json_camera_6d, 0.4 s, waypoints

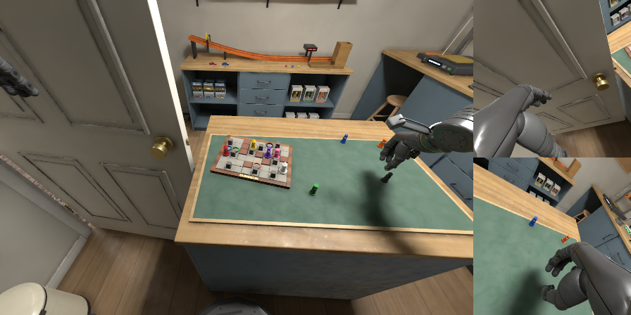R 459 14 535, -1 71 70, 42 -63 65, 24, tips 15 27 124, 24 66 125, 6 66 125, -10 40 66, -22 39 60. L -374 -83 280, -1 71 70, 14 70 -70, 96, tips 15 12 123, 21 -106 124, 4 -106 125, -13 -107 122, -28 -104 102. Base. Camera 1332, 1 -71 -70
{"right": {"position": [0.459, 0.014, 0.535], "rotation": [-0.907, -0.304, 0.291, 0.420, -0.631, 0.652], "gripper": 0.024, "thumb": [0.015, 0.027, 0.124], "index": [0.024, 0.066, 0.125], "middle": [0.006, 0.066, 0.125], "ring": [-0.010, 0.040, 0.066], "little": [-0.022, 0.039, 0.060]}, "left": {"position": [-0.374, -0.083, 0.280], "rotation": [0.991, -0.088, 0.104, 0.135, 0.696, -0.705], "gripper": 0.096, "thumb": [0.015, 0.012, 0.123], "index": [0.021, -0.106, 0.124], "middle": [0.004, -0.106, 0.125], "ring": [-0.013, -0.107, 0.122], "little": [-0.028, -0.104, 0.102]}, "base": [0.000, 0.000, 0.000]}

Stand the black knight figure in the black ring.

{"right": {"position": [0.496, 0.034, 0.543], "rotation": [-0.887, -0.333, 0.320, 0.462, -0.616, 0.638], "gripper": 0.024, "thumb": [0.015, 0.026, 0.124], "index": [0.024, 0.067, 0.125], "middle": [0.006, 0.066, 0.125], "ring": [-0.010, 0.040, 0.065], "little": [-0.021, 0.039, 0.060]}, "left": {"position": [-0.374, -0.083, 0.280], "rotation": [0.991, -0.087, 0.104, 0.135, 0.697, -0.704], "gripper": 0.096, "thumb": [0.015, 0.012, 0.123], "index": [0.021, -0.106, 0.124], "middle": [0.004, -0.106, 0.125], "ring": [-0.013, -0.107, 0.122], "little": [-0.028, -0.104, 0.102]}, "base": [0.000, 0.000, 0.000]}
